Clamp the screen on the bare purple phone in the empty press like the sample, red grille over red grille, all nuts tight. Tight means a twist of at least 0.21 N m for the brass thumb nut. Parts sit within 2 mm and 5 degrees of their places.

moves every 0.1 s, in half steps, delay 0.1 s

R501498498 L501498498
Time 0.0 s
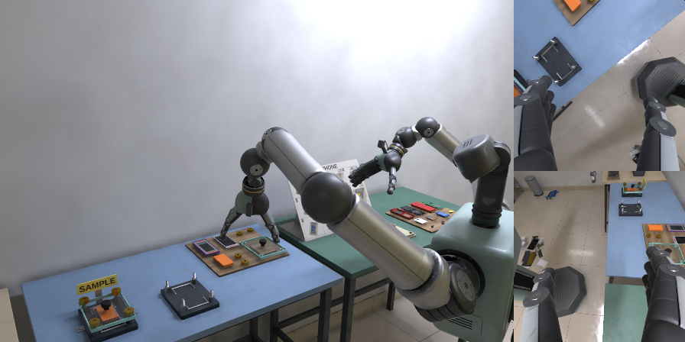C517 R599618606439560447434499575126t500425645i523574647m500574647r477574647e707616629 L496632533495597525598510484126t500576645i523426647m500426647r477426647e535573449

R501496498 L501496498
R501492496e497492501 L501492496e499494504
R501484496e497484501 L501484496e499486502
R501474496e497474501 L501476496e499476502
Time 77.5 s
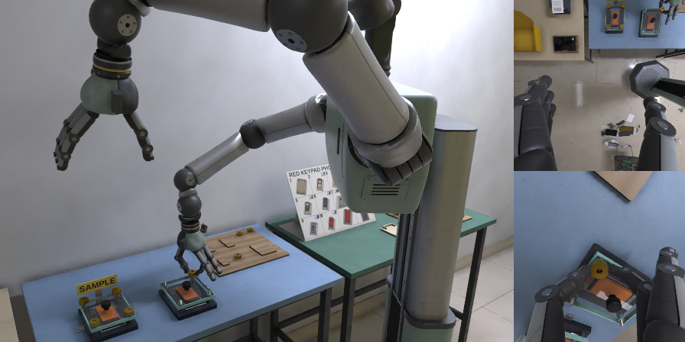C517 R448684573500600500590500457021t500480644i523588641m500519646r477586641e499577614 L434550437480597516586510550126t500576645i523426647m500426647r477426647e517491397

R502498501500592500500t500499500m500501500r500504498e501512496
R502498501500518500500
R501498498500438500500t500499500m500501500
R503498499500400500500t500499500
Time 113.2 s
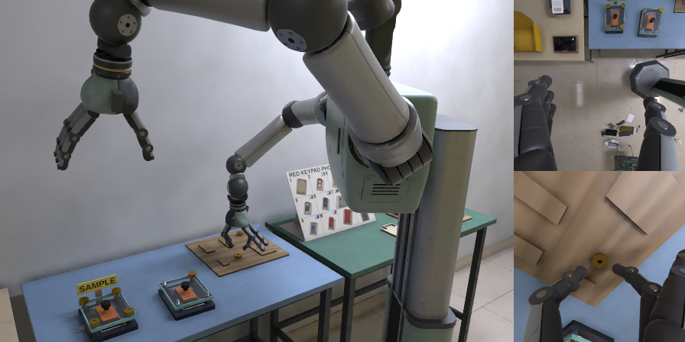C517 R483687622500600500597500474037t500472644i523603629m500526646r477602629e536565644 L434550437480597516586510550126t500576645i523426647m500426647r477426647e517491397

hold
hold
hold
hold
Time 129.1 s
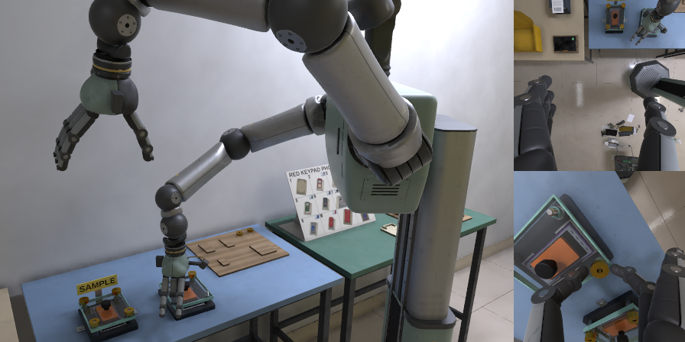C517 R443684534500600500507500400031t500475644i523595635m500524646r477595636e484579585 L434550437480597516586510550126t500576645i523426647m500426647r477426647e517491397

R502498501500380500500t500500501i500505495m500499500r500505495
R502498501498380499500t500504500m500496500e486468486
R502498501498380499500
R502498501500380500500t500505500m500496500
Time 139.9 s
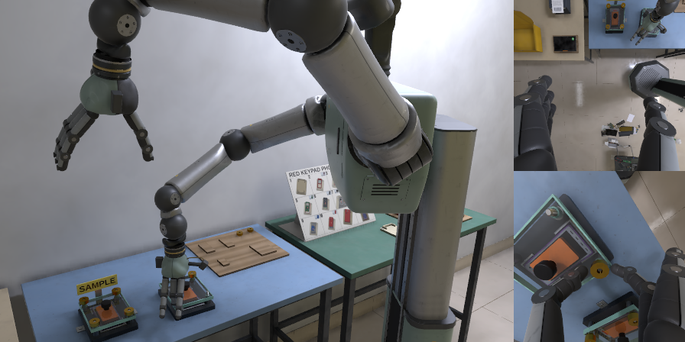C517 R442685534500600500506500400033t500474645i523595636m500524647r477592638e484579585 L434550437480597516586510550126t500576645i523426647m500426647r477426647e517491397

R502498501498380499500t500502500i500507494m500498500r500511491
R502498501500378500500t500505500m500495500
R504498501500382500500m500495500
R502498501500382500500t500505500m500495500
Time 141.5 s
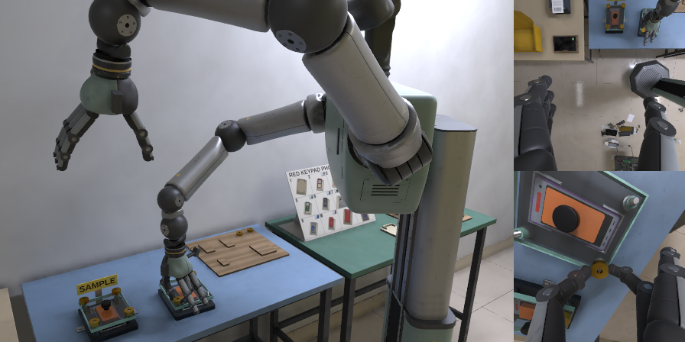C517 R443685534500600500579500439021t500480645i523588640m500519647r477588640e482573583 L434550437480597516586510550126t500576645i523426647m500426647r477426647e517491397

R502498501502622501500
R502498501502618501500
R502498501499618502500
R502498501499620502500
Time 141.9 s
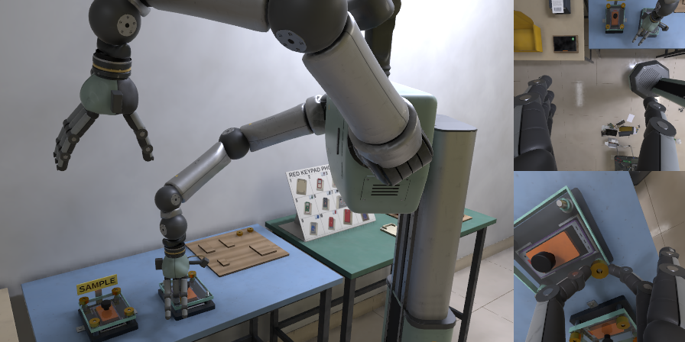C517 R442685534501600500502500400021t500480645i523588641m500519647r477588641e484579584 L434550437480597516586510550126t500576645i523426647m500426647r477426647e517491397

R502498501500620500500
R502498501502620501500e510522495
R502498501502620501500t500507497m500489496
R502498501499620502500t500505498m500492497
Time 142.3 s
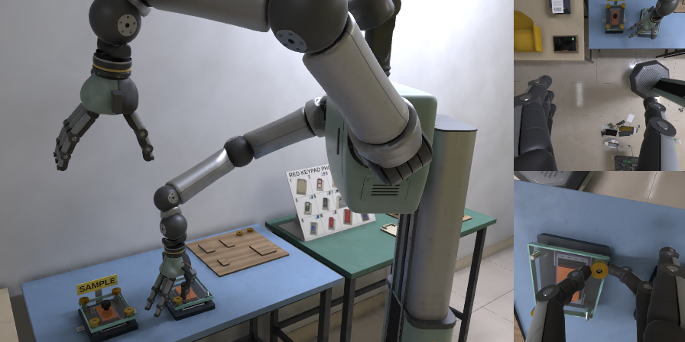C517 R443685534501600500423500436021t500480645i523588641m500519647r477588641e487586585 L434550437480597516586510550126t500576645i523426647m500426647r477426647e517491397

R504498501499620502500t500502499m500497499
R504498501500604500500t500501500m500501500
R502498501500520500500t500499500
R502498501500432500500m500501500e487480495
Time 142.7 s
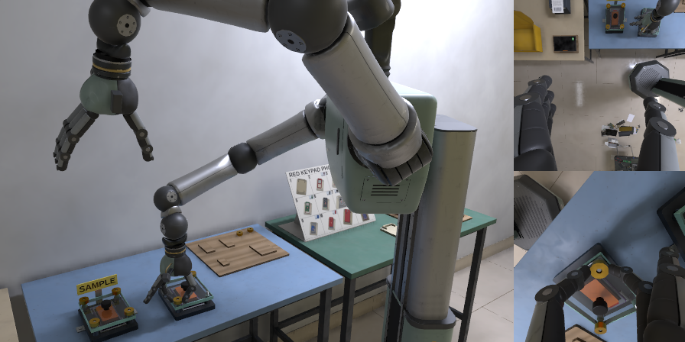C517 R442685534500600499401500515023t500479645i523588641m500519647r477588641e491591585 L434550437480597516586510550126t500576645i523426647m500426647r477426647e517491397

R502498501500388500500t500499500m500501500
R502498501500380500500t500497500m500503500
R502498501500380500500t500496500m500504500
R501498503500380500500i500503498r500503498
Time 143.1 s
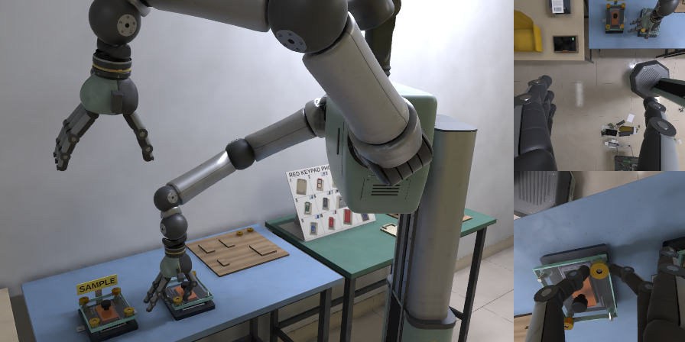C517 R443685534500600500413500451027t500477645i523588641m500521647r477588641e488587585 L434550437480597516586510550126t500576645i523426647m500426647r477426647e517491397

R504498501500380500500t500498500i500508495m500502500r500508494e481468493
R504498501499380497500i500510492r500507495
R502496501499382497500i500509493r500507495
R502498501500382500500i500507494r500508493
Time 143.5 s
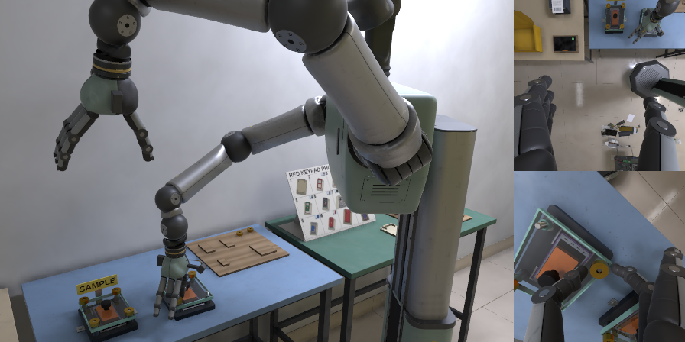C517 R443685534500600500485500401033t500474645i523593637m500525647r477593637e485580585 L434550437480597516586510550126t500576645i523426647m500426647r477426647e517491397

R502498501500380500500i500507494
R502498501500380500500t500502500i500507494m500498500r500505495e484468485
R502498501498382499500t500506500m500495500
R502498501498380499500m500494500
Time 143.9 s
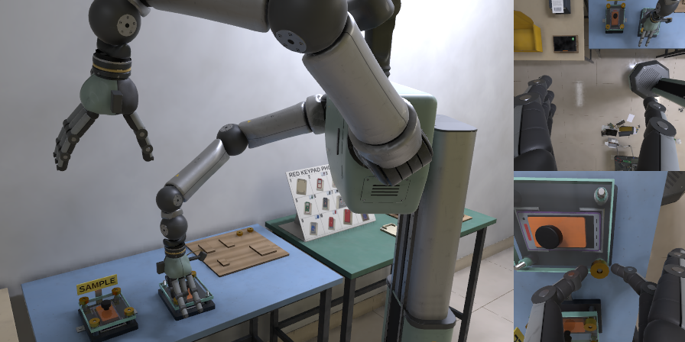C517 R443685534500600501567500426033t500474645i523598633m500524647r477597634e482574583 L434550437480597516586510550126t500576645i523426647m500426647r477426647e517491397

R502498501500380500500t500505500m500495500
R502496501500396500500t500503499m500495499
R502498501500478500500t500505498i500497502m500491497r500502498
R502498501500570500500t500508497i500493506m500487495r500498501e504516500
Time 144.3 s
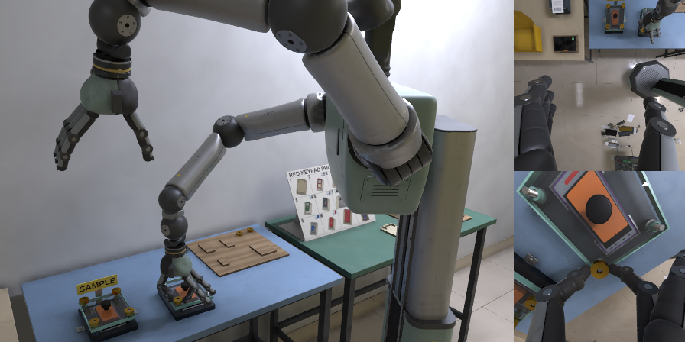C517 R443685534500600500600500502024t500479645i523603629m500520647r477598634e480568581 L434550437480597516586510550126t500576645i523426647m500426647r477426647e517491397

R501498503500614500500r500496503
R501498503499620502500t500509497i500494505m500487495r500496503
R502498501501618503500i500494505r500497502
R502498501502622501500i500493505
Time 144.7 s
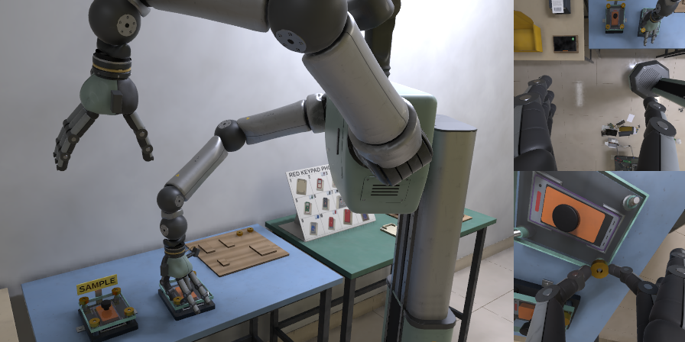C517 R442685534500600500580500439021t500480645i523596635m500519646r477591639e482573583 L434550437480597516586510550126t500576645i523426647m500426647r477426647e517491397

R502498501500620500500i500494504
R504498501499620502500e511526504
R504498501499618502500i500496503m500487496r500502499
R502498501500620500500i500496503
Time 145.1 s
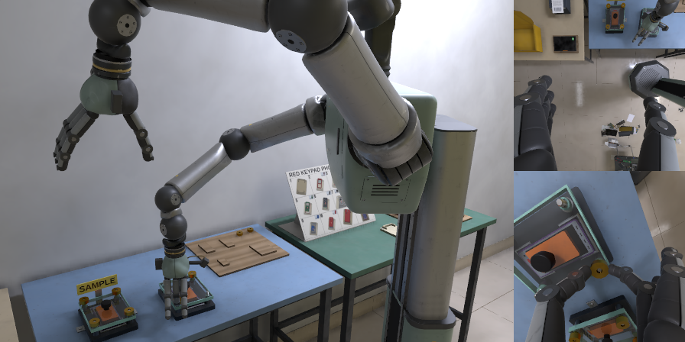C517 R442685534500600500503500400021t500480645i523589640m500519646r477587642e485580585 L434550437480597516586509550126t500576645i523426647m500426647r477426647e517491397

R502498501500620500500
R502498501502620501500i500501499
R502498501501620503500
R502498501499618502500t500506498i500502499m500490497e510520497
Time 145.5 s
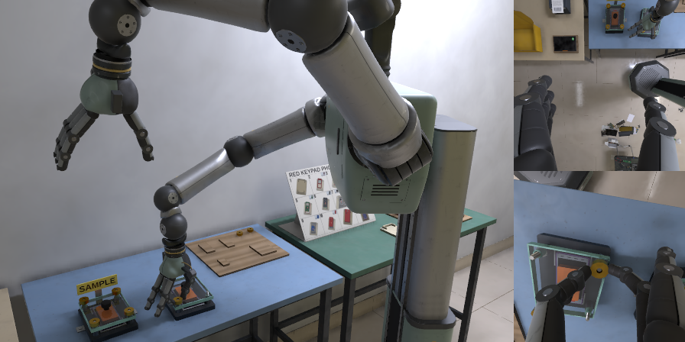C517 R442685534501600500423501436021t500480645i523586642m500519646r477588640e488586585 L434550437480597516586510550126t500576645i523426647m500426647r477426647e517491397

R502498501499620502500t500502499i500501499m500497499
R502498501500612500500t500499500i500501499m500501500
R503498499500570500500
R503498499500528500500i500500501m500501500
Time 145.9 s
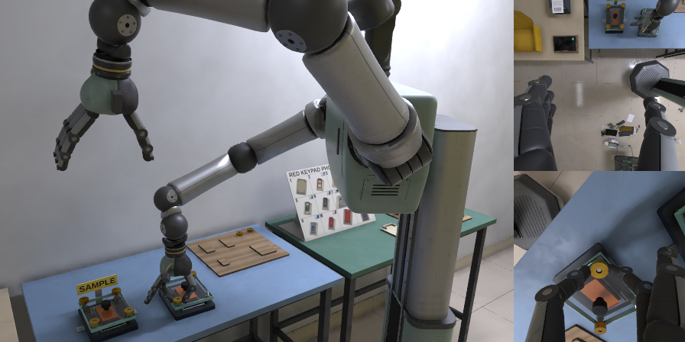C517 R442685534500600500401500516023t500479645i523586642m500519647r477589640e490591585 L434550437480597516586510550126t500576645i523426647m500426647r477426647e517491397

Rt500499500m500501500
Rt500497500m500503500
Rt500496500i500499500m500504500
hold
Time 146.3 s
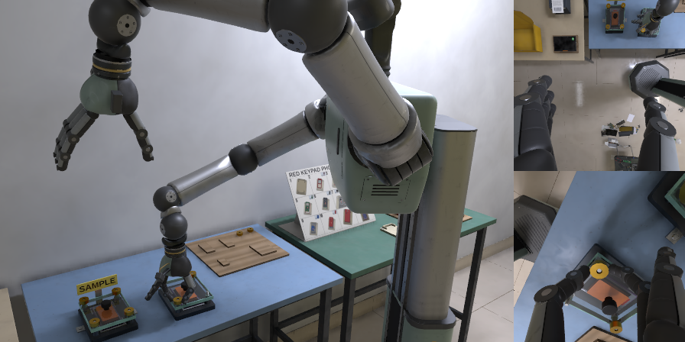C517 R442685534500600500404500529026t500477645i523586642m500521647r477589640e491592585 L434550437480597516586510550126t500576645i523426647m500426647r477426647e517491397

R504498501500492500500i500509494r500507495
R504498501500450500500i500510493r500506495
R501498503500406500500i500516489r500506496
R501498503500386500500i500509493r500506495
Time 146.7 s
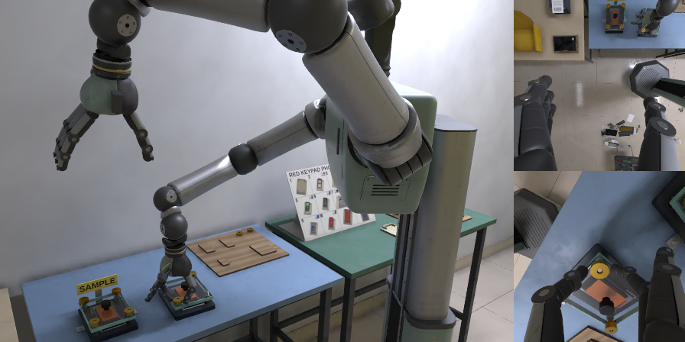C517 R443685534500600500401500513032t500474645i523588641m500524647r477592638e490591585 L434550437480597516586510550126t500576645i523426647m500426647r477426647e517491397

R502498501500380500500i500508494r500508493e482470497
R502498501498380499500r500507494
R501498503498380499500
R501498503500378500500i500504497
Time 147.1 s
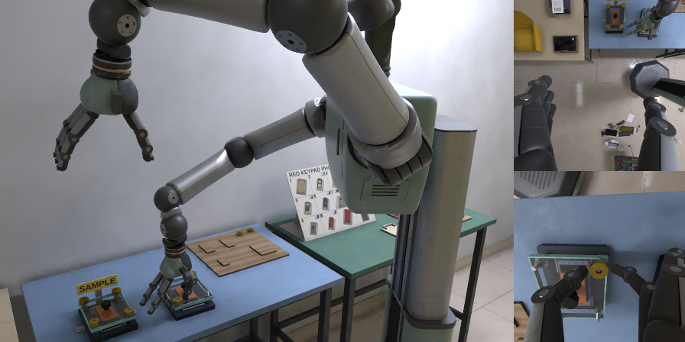C517 R442685534500600500426500433033t500474645i523595636m500524647r477600631e487585585 L434550437480597516586510550126t500576645i523426647m500426647r477426647e517491397

R504498501500382500500i500504497
R502498501500380500500i500504496r500501499e482468487
R502498501501380498500i500504496
R502498501501382498500
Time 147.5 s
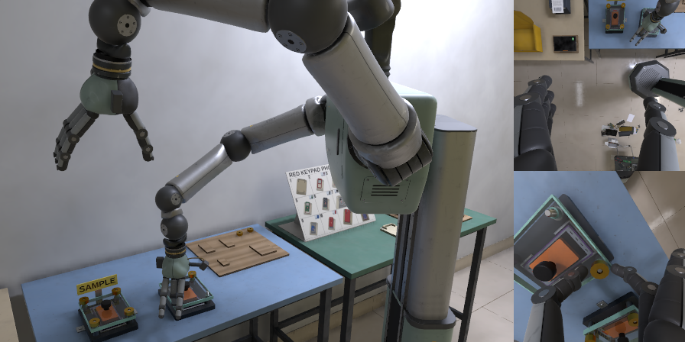C517 R443685534500600500507500400033t500474645i523599633m500524647r477602630e484579585 L434550437480597516586510550126t500576645i523426647m500426647r477426647e517491397

R502498501500380500500t500502500m500498500
R502498501498380499500t500505500m500495500
R502498501498380499500e485466484
R502498501500378500500t500505500m500495500
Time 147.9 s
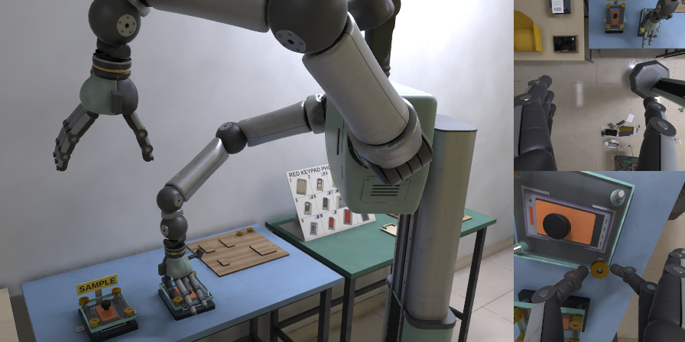C517 R442685534500600500581500442030t500475645i523598633m500523647r477603629e482573583 L434550437480597516586510550126t500576645i523426647m500426647r477426647e517491397

R501496503500396500500t500502500m500496499r500499501
R502498501500478500500t500505498i500503498m500491497r500496503
R503498503500562500500t500508497i500499501m500486495r500494505
R503498503500602500500i500495504r500494505
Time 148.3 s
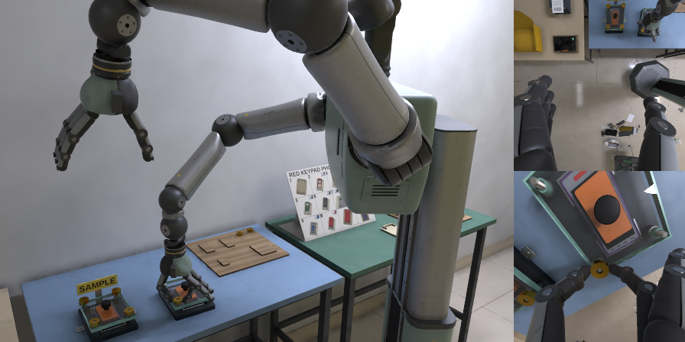C517 R443685534500600500600500499024t500479645i523598633m500520647r477602630e480568581 L434550437480597516586509550126t500576645i523426647m500426647r477426647e517491397

R501498503499610502500t500508497i500493506r500494505
R501498503501612503500i500493505m500487496r500494505
R502498501502612501500i500495504r500493505e511526500
R502498501500612500500r500493504
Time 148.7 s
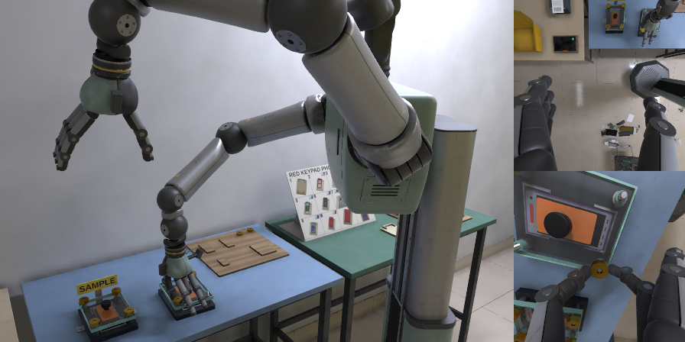C517 R443685534500600500569500428021t500480644i523592638m500519646r477595636e482575584 L434550437480597516586510550126t500576645i523426647m500426647r477426647e517491397

R502498501499612502500r500493504
R504498501499610502500i500499500r500493504
R504498501500610500500r500493504
R504498501500612500500i500498501r500493504e508522495
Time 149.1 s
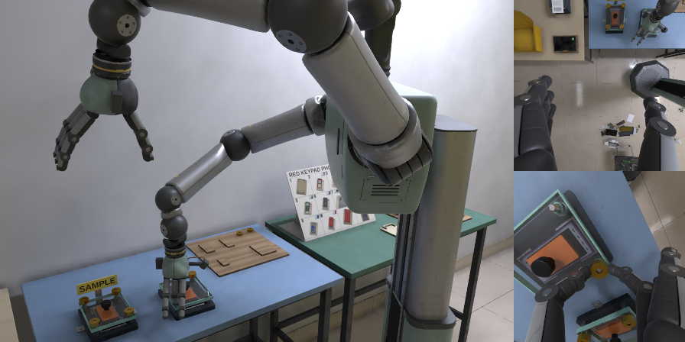C517 R443685534500600500494500400021t500480644i523589640m500519647r477587641e485581585 L434550437480597516586509550126t500576645i523426647m500426647r477426647e517491397

R502498501502612501500i500495503r500494503
R502498501502610501500
R504498501499612502500
R504498501499612502500
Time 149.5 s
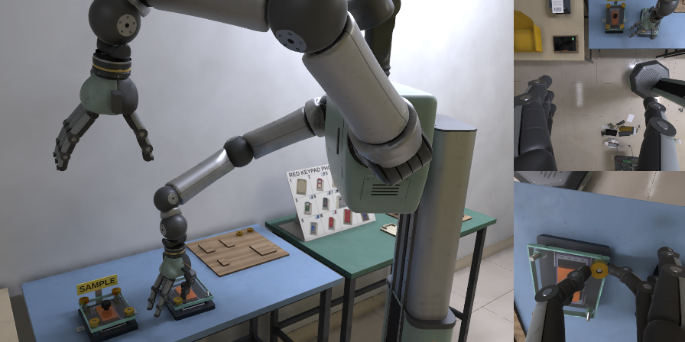C517 R442685534501600500423501437021t500480644i523585642m500518647r477579644e488586585 L434550437480597516586509550126t500576645i523426647m500426647r477426647e517491397

R503498503500602500500
R504498501500566500500
hold
hold
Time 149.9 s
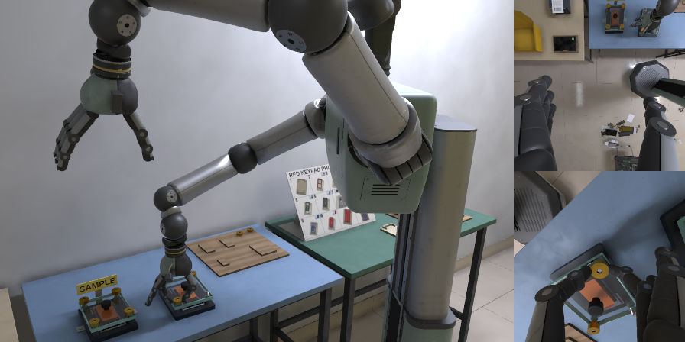C517 R443685534500600499400500501022t500480644i523583643m500519647r477579645e491591585 L434550437480597516586509550126t500576645i523426647m500426647r477426647e517491397

hold
Rt500504499m500493498
Rt500499500m500499500
Rm500501500
R501500503t500499500
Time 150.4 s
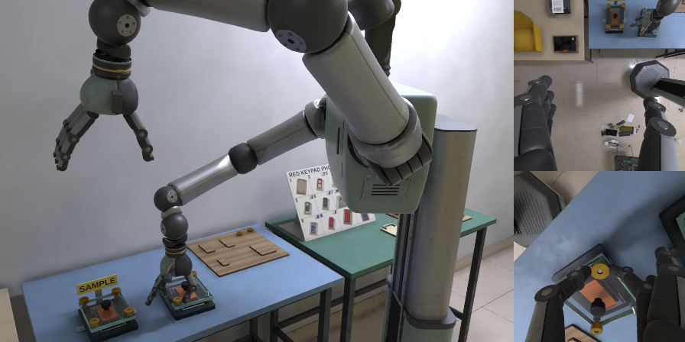C517 R443685534500600499400500502024t500479645i523583643m500521647r477579645e491591586 L434550437480597516586510550126t500576645i523426647m500426647r477426647e517491397

Rt500499500m500501500
Rt500499500
Rt500495500m500504500
hold
Rt500497500i500502499r500503499
